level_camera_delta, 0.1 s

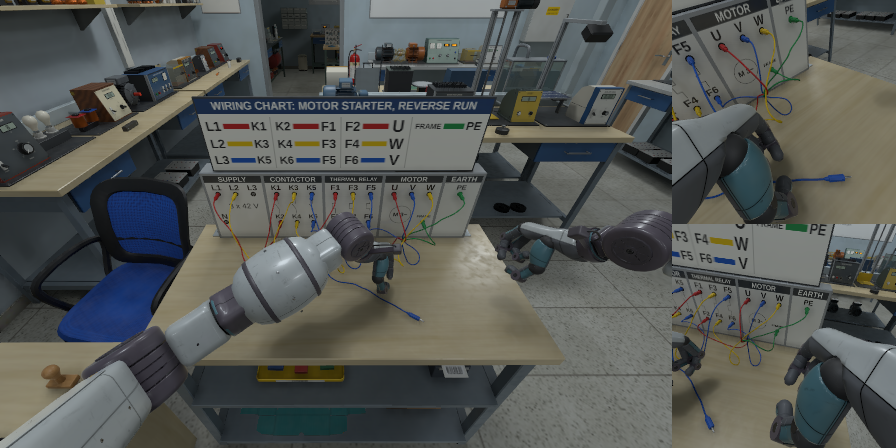R 403 501 478, -42 91 3, 8 0 100, 13, tips 24 35 133, 26 82 136, 9 54 92. L 143 619 522, 25 94 -23, -33 -13 -93, 12, tips 24 -35 133, 26 -82 135, 9 -54 93. Base. Head 0 38. Camera 1518, 0 62 79, 100 0 0

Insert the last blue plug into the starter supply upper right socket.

R500500500500500500501i500500500m500500500 L539530482511524495499t500500500i500500500m500501500 B500500500
